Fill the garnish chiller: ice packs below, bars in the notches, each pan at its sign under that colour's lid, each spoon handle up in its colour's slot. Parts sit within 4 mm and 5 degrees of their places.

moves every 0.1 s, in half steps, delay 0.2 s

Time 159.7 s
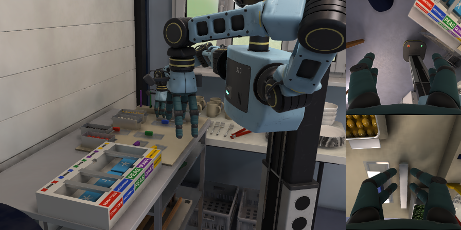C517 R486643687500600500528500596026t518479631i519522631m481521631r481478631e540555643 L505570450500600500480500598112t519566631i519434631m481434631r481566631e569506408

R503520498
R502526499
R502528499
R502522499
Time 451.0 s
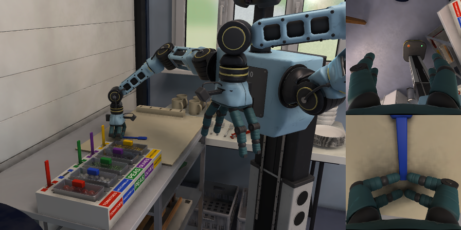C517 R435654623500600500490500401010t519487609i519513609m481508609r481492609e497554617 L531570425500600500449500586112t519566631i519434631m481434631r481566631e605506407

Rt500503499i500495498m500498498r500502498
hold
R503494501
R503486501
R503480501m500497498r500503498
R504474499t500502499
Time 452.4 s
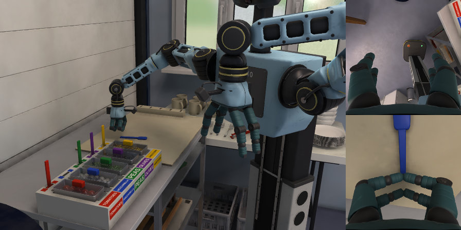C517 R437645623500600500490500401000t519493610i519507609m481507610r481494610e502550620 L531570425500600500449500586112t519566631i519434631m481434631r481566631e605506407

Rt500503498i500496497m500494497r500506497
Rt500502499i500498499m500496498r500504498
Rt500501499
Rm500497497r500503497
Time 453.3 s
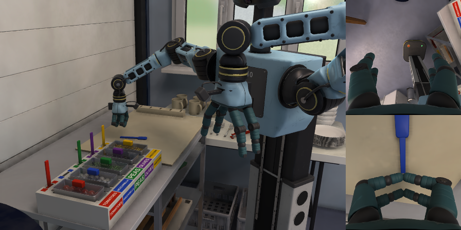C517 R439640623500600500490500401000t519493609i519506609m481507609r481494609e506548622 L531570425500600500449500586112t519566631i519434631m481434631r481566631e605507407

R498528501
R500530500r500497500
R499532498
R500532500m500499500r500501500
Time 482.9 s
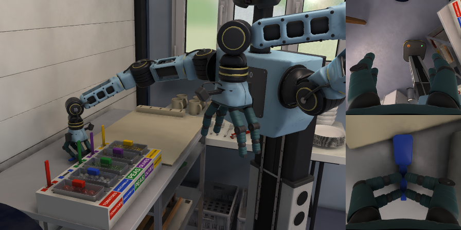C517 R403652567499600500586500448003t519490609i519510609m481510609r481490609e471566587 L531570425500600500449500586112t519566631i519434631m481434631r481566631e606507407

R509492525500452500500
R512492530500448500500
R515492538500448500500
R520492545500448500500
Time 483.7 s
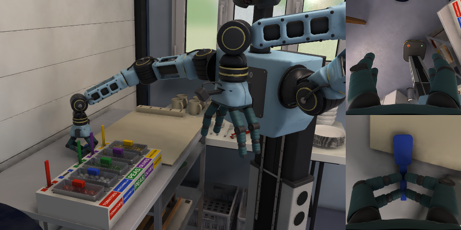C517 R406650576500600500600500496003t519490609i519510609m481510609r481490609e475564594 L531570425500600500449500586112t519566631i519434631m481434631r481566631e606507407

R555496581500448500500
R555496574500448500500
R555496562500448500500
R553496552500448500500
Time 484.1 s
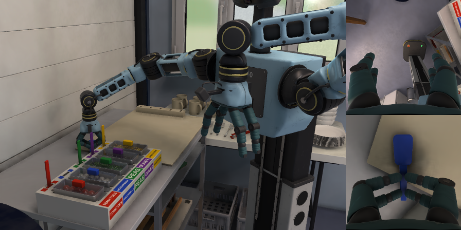C517 R413650588499600499597501525003t519490609i519510609m481510609r481490609e481561604 L531570425500600500449500586112t519566631i519434631m481434631r481566631e606507407

R554498539500448500500
R559498531502448499500
R563498523502448499500
R568498520499448498500
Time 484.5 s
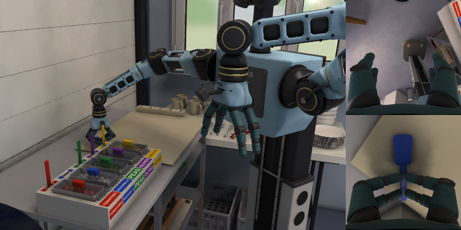C517 R422650597499600499586501551003t519490609i519510609m481510609r481490609e488558611 L531570425500600500449500586112t519566631i519434631m481434631r481566631e606507407

R571498513499448498500
R570496509499448498500t500504498r500507496
R570498502500448500500
R567498497500448500500
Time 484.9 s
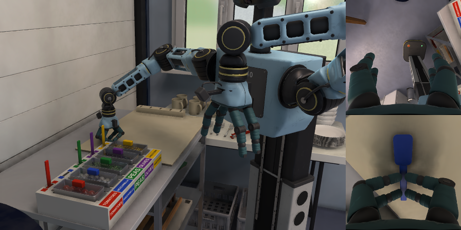C517 R432650601500600500568501574003t519490609i519510609m481510609r481490609e495554616 L531570425500600500449500586112t519566631i519434631m481434631r481566631e606507407

R566498491500448500500e538486521
R563498487499448498500
R562498486499448498500
R561498484499448498500
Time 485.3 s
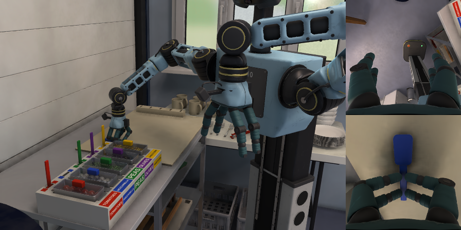C517 R442650601500600500544500590003t519490609i519510609m481510609r481490609e502550620 L531570425500600500449500586112t519566631i519434631m481434631r481566631e605507407

R563498483499448498500
R563498483500448500500
R562498481500448500500
R562498481500450500500
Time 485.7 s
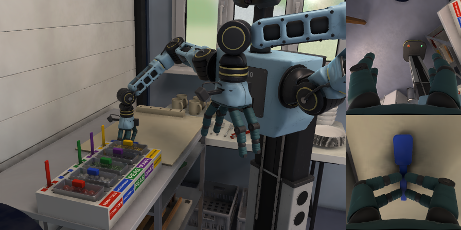C517 R452650598500600500516500599003t519490609i519510609m481510609r481490609e507548622 L531570425500600500449500586112t519566631i519434631m481434631r481566631e605506407

R558498483499448498500
R556500483499448498500
R552500485499448498500
R550500484500448500500
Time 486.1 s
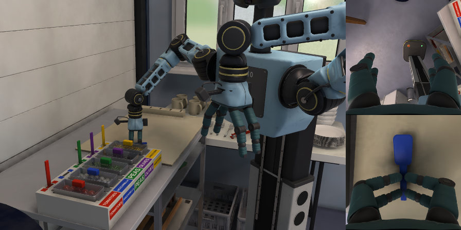C517 R461650596500600500488500599003t519490609i519510609m481510609r481490609e512544624 L531570425500600500449500586112t519566631i519434631m481434631r481566631e605506407

R547498484500448500500e519488504
R544498483500448500500e519492504
R540498484500448500500
R538498485499448498500
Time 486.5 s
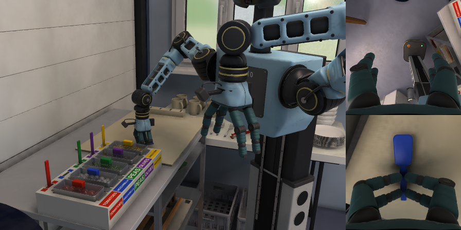C517 R469650593500600500460500592003t519490609i519510609m481510609r481490609e514542624 L531570425500600500449500586112t519566631i519434631m481434631r481566631e605506407

R538498485499448498500
R535498484500448500500
R535500484500448500500
R531500485500448500500t500504497m500494496r500507494
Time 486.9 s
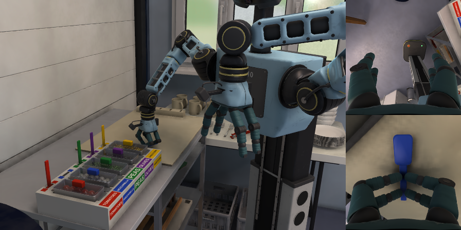C517 R475650591500600500436500577003t519490609i519510609m481510609r481490609e517540624 L531570425500600500449500586112t519566631i519434631m481434631r481566631e605507407

R528500484499448498500
R525498486499450498500
R520498490500454500500
R513498491500460500500
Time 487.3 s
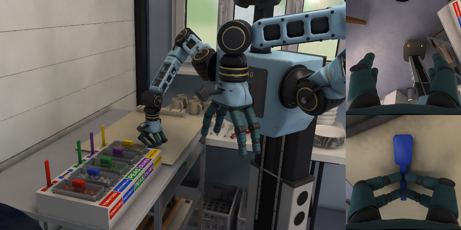C517 R479650588500600500417500555003t519490609i519510609m481510609r481490609e517539624 L531570425500600500449500586112t519566631i519434631m481434631r481566631e605507407

R510500493500472500500
hold
hold
hold
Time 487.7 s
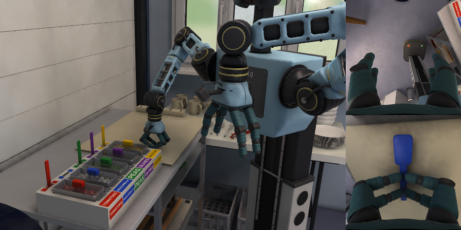C517 R482650587501600500406501535003t519490609i519510609m481510609r481490609e516537624 L531570425500600500449500586112t519566631i519434631m481434631r481566631e605507407

hold
R502498499
R502490499e507496503 L503490501e500492500
R502474499e507480503 L503476501e500476500
R501456502e507460503 L503456501e500458500
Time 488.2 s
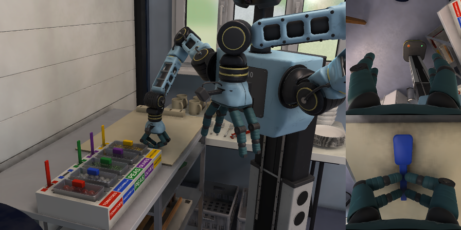C517 R482650587501600500405501532003t519490609i519510610m481510609r481490609e516537624 L531570425500600500449500586112t519566631i519434631m481434631r481566631e605507407

R503438501e506444501 L503440501e501446502
R503432501e507438500 L503432501e501442502
R503434501e506438501 L504434499e501442502
R503438501e503440501 L503438498e500442500
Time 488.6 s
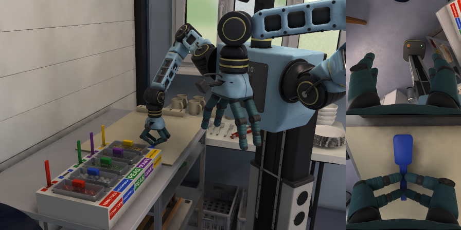C517 R482644586501600500405501532003t519490609i519510610m481510609r481490609e517533624 L531565425500600500449500586112t519566631i519434631m481434631r481566631e605501407

R502440499e500440500 L503440498e500442500
R502442499e500442500 L502444499e500442500
R502450499e496446501 L503450501e499444498
R503464501e490458499 L503464501e498452497
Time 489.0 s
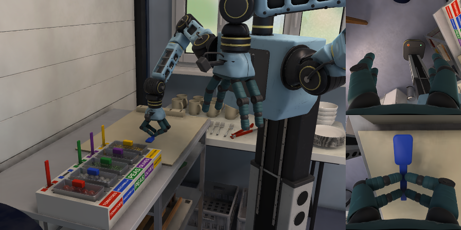C517 R482634587501600500405501532003t519490609i519510610m481510609r481490609e518523624 L531555425500600500449500586112t519566631i519434631m481434631r481566631e606492408

hold
hold
hold
hold
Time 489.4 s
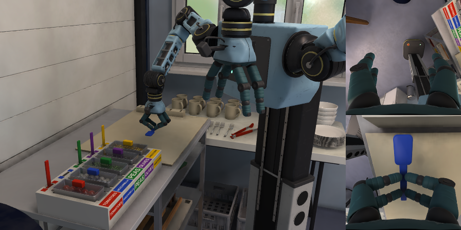C517 R482628586501600500405501532003t519490609i519510610m481510609r481490609e517516624 L532548425500600500449500586112t519566631i519434631m481434631r481566631e605484407

hold
R501498497
R499498491499500503500
R494498480
R491498468
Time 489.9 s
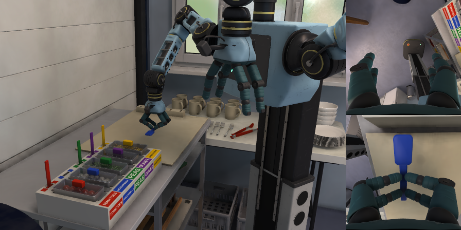C517 R482627586501600500405501532003t519490609i519510610m481510609r481490609e516515624 L531548425500600500449500586112t519566631i519434631m481434631r481566631e605484407

R485500452
R481502438
R478504426
R476506420
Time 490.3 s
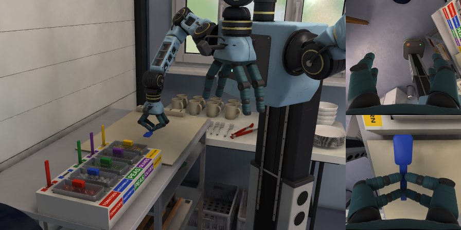C517 R480627581500600500405500532003t519490609i519510610m481510609r481490609e514517624 L531548425500600500449500586112t519566631i519434631m481434631r481566631e605484407

R476508420
R477508424
R480508437
R485508448
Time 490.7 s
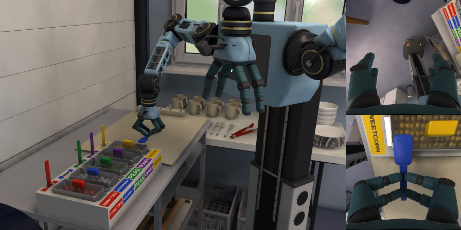C517 R476629569500600500405500532003t519490609i519510610m481510609r481490609e505524621 L531548425500600500449500586112t519566631i519434631m481434631r481566631e605484407

R490506463
R496504479
R500504488
R501508494
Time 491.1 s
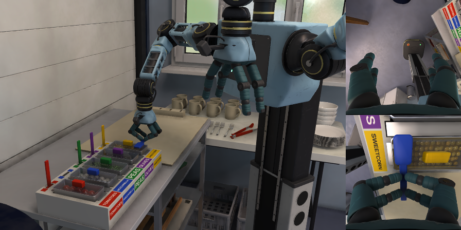C517 R473630561500600500405500532003t519490609i519510610m481510609r481490609e498530618 L531548425500600500449500586112t519566631i519434631m481434631r481566631e605484407

R502510499
R503510501 L503500501
R503508501
hold
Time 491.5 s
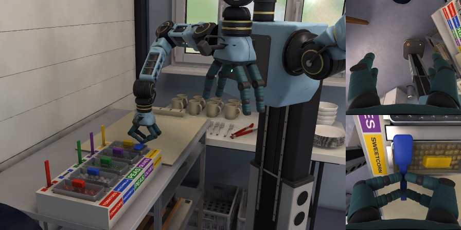C517 R473631560500600500405500532003t519490609i519510610m481510609r481490609e496531617 L531548425500600500449500586112t519566631i519434631m481434631r481566631e605484407

hold
Rt500503499i500494496m500495497r500505496
Rt500501500i500498499m500498499r500502499
Rt500499500i500501500m500501500r500499500
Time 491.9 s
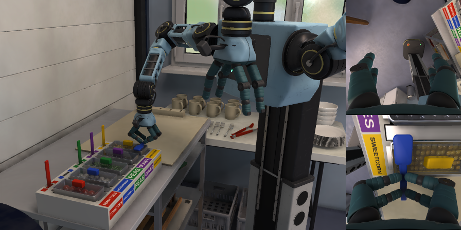C517 R473632560500600500405500532003t519490609i519510609m481510609r481490609e496531617 L531548425500600500449500586112t519566631i519434631m481434631r481566631e605484407

Rt500496500i500504500m500504500r500496500
Rt500494500i500506500m500506500r500494500
Rt500494500i500506500m500506500r500494500
hold
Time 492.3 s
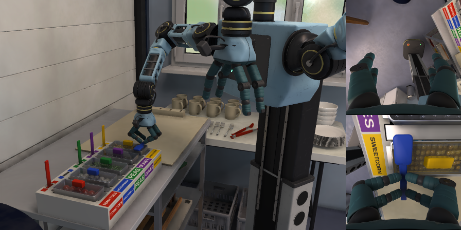C517 R473632560500600500405500532007t519488609i519512609m481512609r481489609e496531617 L531548425500600500449500586112t519566631i519434631m481434631r481566631e605484407

hold
R502496499
R502482499
R503466501
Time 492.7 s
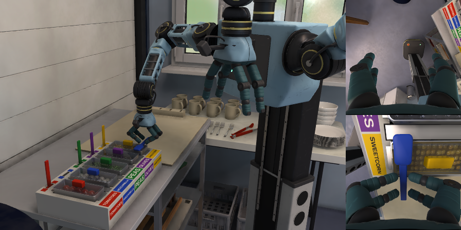C517 R473632560500600500405500532016t519484609i519516609m481517609r481484609e496531617 L531548425500600500449500586112t519566631i519434631m481434631r481566631e605484407

R503456501
R503456501
R503468501
hold
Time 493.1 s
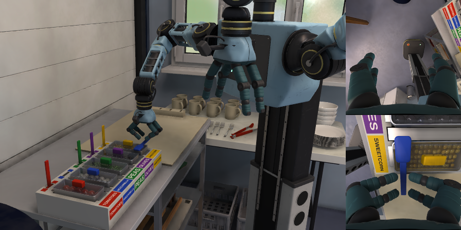C517 R473627560500600500405500532017t519484609i519517609m481517609r481484609e498530618 L531548425500600500449500586112t519566631i519434631m481434631r481566631e605484407

R500492500
hold
hold
hold
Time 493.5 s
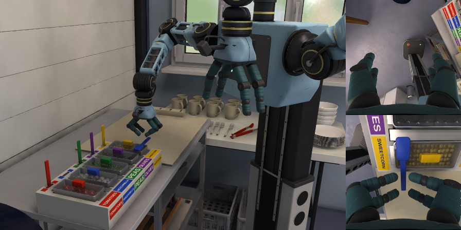C517 R473624560500600500405500532017t519484609i519517609m481517609r481484609e499528619 L531548425500600500449500586112t519566631i519434631m481434631r481566631e605484407

hold
hold
R503488501
R503478501
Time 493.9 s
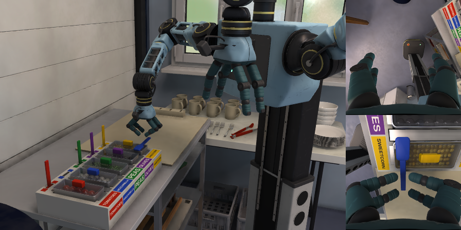C517 R473624560500600500405500532017t519484609i519517609m481517609r481484609e499528619 L531548425500600500449500586112t519566631i519434631m481434631r481566631e605484407

R503470501
R503470501
R503478501
hold
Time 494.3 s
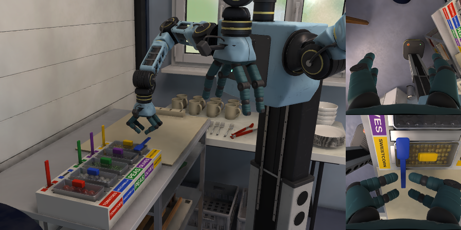C517 R473621560500600500405500532017t519484609i519517609m481517609r481484609e500527619 L531548425500600500449500586112t519566631i519434631m481434631r481566631e605484407

hold
hold
hold
B499499497
B498496487
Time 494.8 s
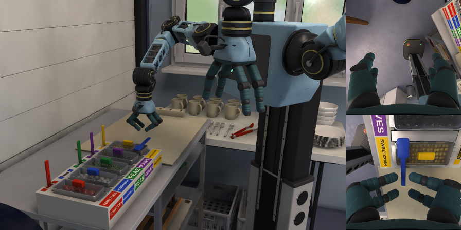C517 R473619560500600500405500532017t519484609i519517609m481517609r481484609e502526620 L531548425500600500449500586112t519566631i519434631m481434631r481566631e605484407

B496492472
B493488458
B490485447
B489483437
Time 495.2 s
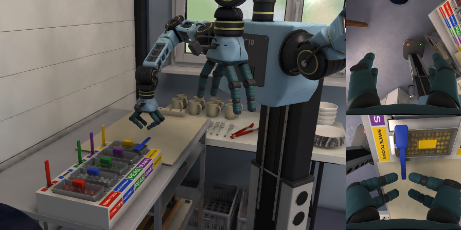C517 R476619567500600500407500537017t519484609i519517609m481517609r481484609e506526625 L527548429500600500453500589112t519566631i519434631m481434631r481566631e601484408

B488481430
B487480427
B487480427
B487481430
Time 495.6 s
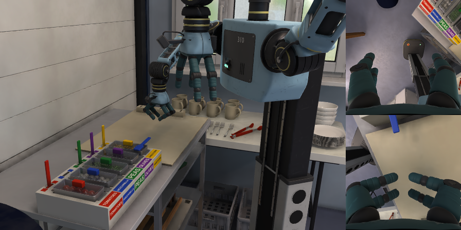C517 R488619596500600500416500555017t519484609i519517609m481517609r481484609e527526644 L511548451500600500471500596112t519566631i519434631m481434631r481566631e582484414

B489483436
B490485445
B492488455
B495491468
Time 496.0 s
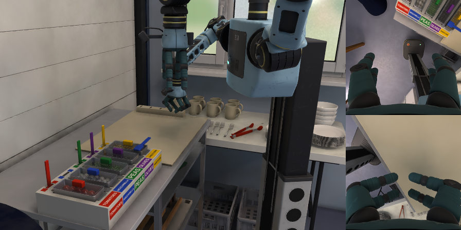C517 R507619622500600500429500570017t519484609i519517609m481517609r481484609e556526662 L500548476500600500491500600112t519566631i519434631m481434631r481566631e561484425

B498495483
hold
hold
hold
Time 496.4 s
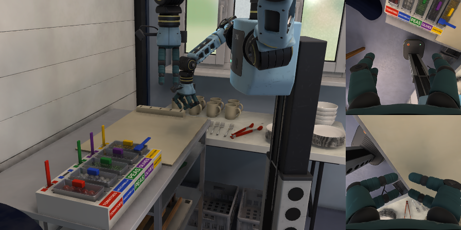C517 R516619632500600500435500576017t519484609i519517609m481517609r481484609e570526668 L497548486500600500500500600112t519566631i519434631m481434631r481566631e551484432

hold
hold
hold
hold
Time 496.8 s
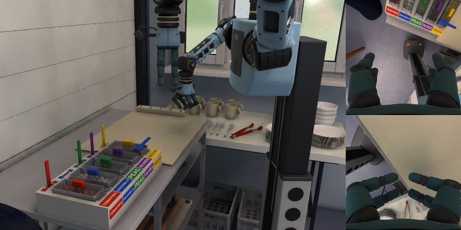C517 R515619631500600500435500576017t519484609i519517609m481517609r481484609e570526668 L497548485500600500499500600112t519566631i519434631m481434631r481566631e552484432

hold
hold
Rt500498503i500502503m500502503r500498503
Rt500488513i500512513m500512513r500488513
